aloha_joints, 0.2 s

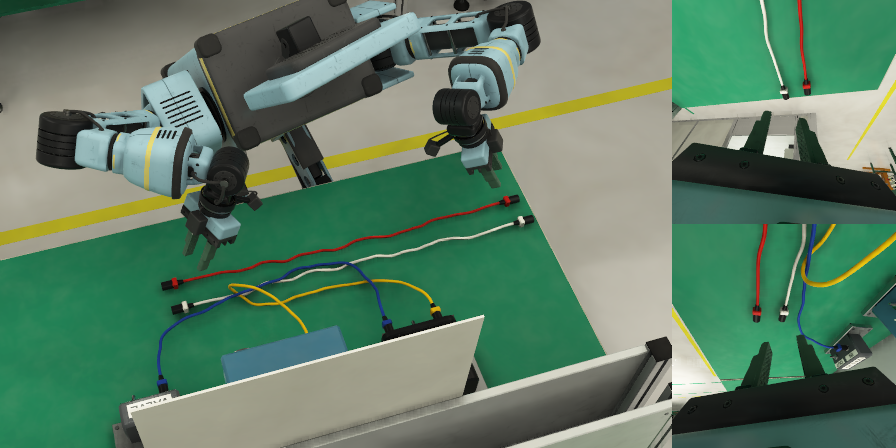R joints 21 129 44 123 109 -102 130, 424 -362 139, 10 -46 -88, 98 20 1, 36. L joints 165 37 -98 101 -87 108 -71, 558 246 160, 30 37 -88, -78 63 -1, 36. Torso joints 192. Base. Camera 1422 -661 1712, -49 30 -82, 51 86 1
[2.879, 0.647, -1.715, 1.761, -1.523, 1.889, -1.247, 0.32, 0.368, 2.256, 0.760, 2.153, 1.906, -1.786, 2.270, 0.32, 0.192, 0.000, 0.000, 0.000]

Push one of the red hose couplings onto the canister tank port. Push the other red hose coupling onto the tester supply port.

[2.858, 0.705, -1.762, 1.789, -1.541, 1.913, -1.132, 0.32, 0.474, 2.252, 0.595, 2.212, 1.935, -1.760, 2.379, 0.32, 0.191, 0.000, 0.000, 0.000]
